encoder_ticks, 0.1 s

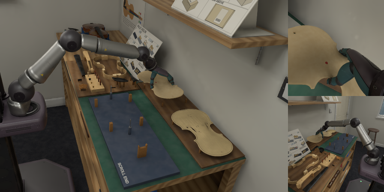R joints 11 45 7 58 -4 37 -6, 768 -69 102, 5 -5 -100, 100 -1 5, 96, tips 16 -1 124, 20 116 118, 4 110 123, -11 114 118, -28 106 101. Torso joints 537. Base. Camera 164 -1165 775, 36 78 -52, 92 -38 8
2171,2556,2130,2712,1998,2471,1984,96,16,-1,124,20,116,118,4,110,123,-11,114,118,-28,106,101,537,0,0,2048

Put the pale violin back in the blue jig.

2249,2436,2167,2890,2031,2419,1923,83,17,53,115,21,80,126,5,94,125,-12,104,121,-28,106,101,537,0,0,2048
